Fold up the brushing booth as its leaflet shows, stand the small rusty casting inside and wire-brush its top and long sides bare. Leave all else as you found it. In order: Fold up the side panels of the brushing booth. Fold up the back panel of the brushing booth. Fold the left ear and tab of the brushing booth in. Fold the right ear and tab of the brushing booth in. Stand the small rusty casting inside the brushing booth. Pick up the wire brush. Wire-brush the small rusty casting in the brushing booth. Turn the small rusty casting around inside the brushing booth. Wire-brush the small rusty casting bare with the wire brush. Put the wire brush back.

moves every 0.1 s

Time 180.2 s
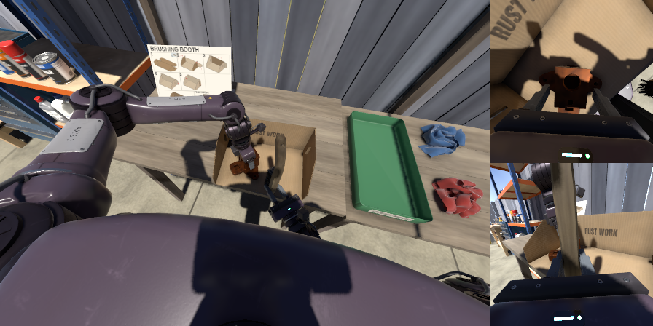C560 R522644310455500589589500545029e608600225 L501654342516598507543500410084e422564318

L499508499500500500460
L499502499501501500460
hold
L499499498500500500460
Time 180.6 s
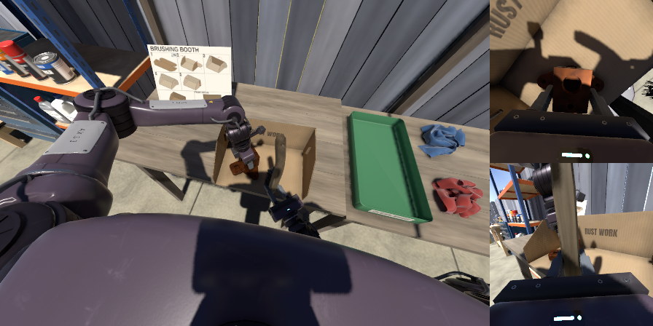C560 R522644310455500589589500545029e608600226 L501656342516598508543500410062e422565318

L499500499500500500460
L500500498500500500490
L500500498500500500490
L500499498500501500490
L500497498
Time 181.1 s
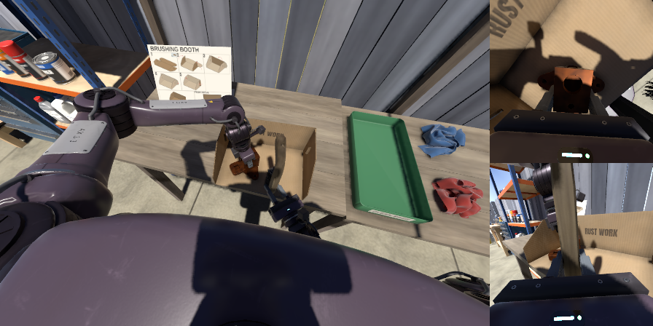C560 R522644310455500589589500545029e608600225 L501656342516598508543500410056e422565318

L501495497500504500500
L503494495500512500500
L505493492500521500500
L507493491500527500500
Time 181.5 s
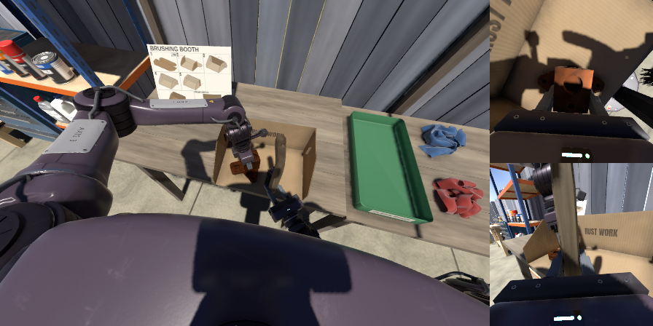C560 R522644310455500589589500545029e609600225 L502656339517599504522500402056e423565318

L507493491500530500500e507490504
L506493492500530500500e510488505
L504493494500530500500
L502493496500530500500
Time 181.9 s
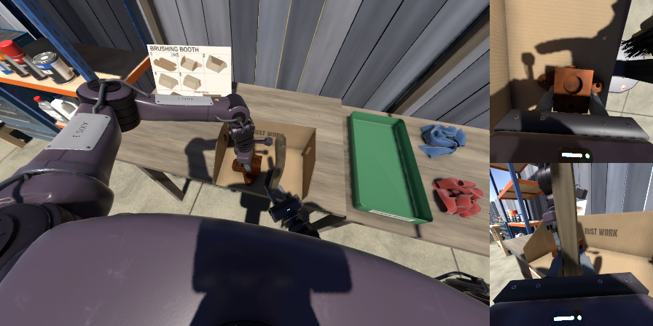C560 R522644310455500589589500545029e608600225 L505656337517599496474500403056e426561320

L500493497500530500500
L500493497500530500500
L500493497500529500500
L499493498500529500500
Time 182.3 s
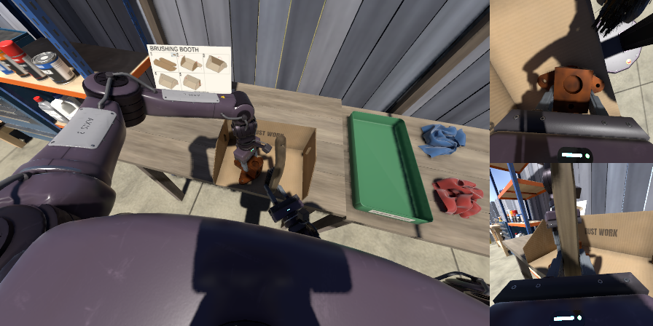C560 R522644310455500589589500545029e608600225 L505656336513598489434500425056e431558321

L498493499500529500500
L498493499500526500500e514487503
R498500500 L499493499500521500500
R490509509 L499494499500512500500
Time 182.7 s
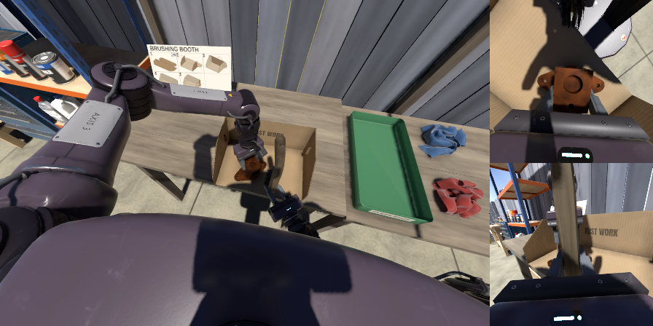C560 R521645311455500589589500545029e608600225 L504656336508598485411500454056e436555322

R482517518 L499495499
R480517521 L499497499
R482513519 L499498499500500500500
R488507513 L499499499
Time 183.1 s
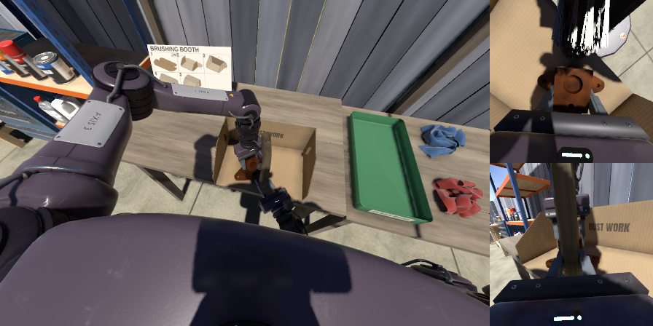C560 R514651319455500589589500545029e600608231 L505656336508598484411500455056e437555322

R494502508 L498500499
R498499504 L498501499
hold
hold
hold
